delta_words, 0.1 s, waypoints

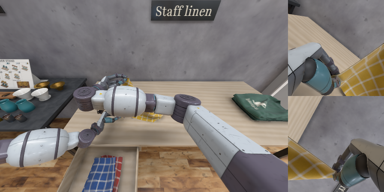R -123 311 524, 85 5 53, -53 1 85, 0, tips 18 57 151, 31 65 156, 3 61 155. L -190 587 462, 83 34 44, 47 -1 -88, 0, tips 21 -50 151, 29 -66 154, 7 -62 153. Base. Head 0 40. Camera 1457, 0 64 77, 100 0 0

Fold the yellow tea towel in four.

R right 1 up 1 near 1 tipleft 1t509532482i497469485m505487492 L up 1 near 1t505467484i500525488m500508495 B500500500 E503503
